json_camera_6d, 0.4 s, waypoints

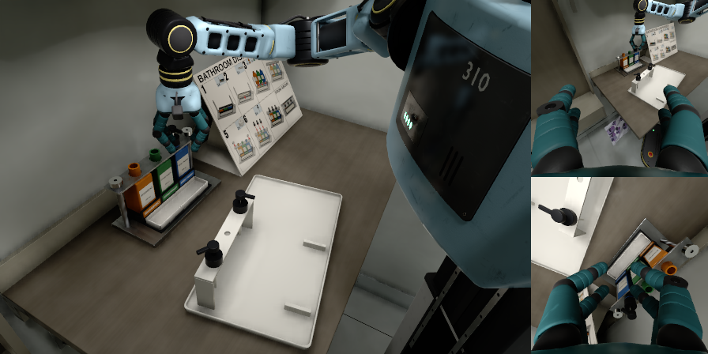R -172 -74 751, -6 77 63, -98 8 -18, 29, tips 19 -23 131, 19 23 131, -19 23 131, -19 -23 131. L -6 186 198, -45 -25 86, 89 -18 42, 112, tips 19 66 131, 19 -66 131, -19 -66 131, -19 66 131. Base. Camera 1506, 5 -78 -63
{"right": {"position": [-0.172, -0.074, 0.751], "rotation": [0.188, 0.633, -0.751, -0.980, 0.075, -0.182], "gripper": 0.029, "thumb": [0.019, -0.023, 0.131], "index": [0.019, 0.023, 0.131], "middle": [-0.019, 0.023, 0.131], "ring": [-0.019, -0.023, 0.131]}, "left": {"position": [-0.006, 0.186, 0.198], "rotation": [-0.046, -0.952, -0.302, 0.891, -0.176, 0.418], "gripper": 0.112, "thumb": [0.019, 0.066, 0.131], "index": [0.019, -0.066, 0.131], "middle": [-0.019, -0.066, 0.131], "ring": [-0.019, 0.066, 0.131]}, "base": [0.000, 0.000, 0.000]}

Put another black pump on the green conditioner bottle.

{"right": {"position": [-0.135, -0.016, 0.675], "rotation": [-0.440, 0.544, -0.715, -0.897, -0.315, 0.312], "gripper": 0.029, "thumb": [0.019, -0.023, 0.131], "index": [0.019, 0.022, 0.132], "middle": [-0.019, 0.023, 0.131], "ring": [-0.019, -0.023, 0.131]}, "left": {"position": [-0.006, 0.186, 0.198], "rotation": [-0.045, -0.952, -0.302, 0.891, -0.175, 0.418], "gripper": 0.112, "thumb": [0.019, 0.066, 0.131], "index": [0.019, -0.066, 0.131], "middle": [-0.019, -0.066, 0.131], "ring": [-0.019, 0.066, 0.131]}, "base": [0.001, 0.000, 0.000]}
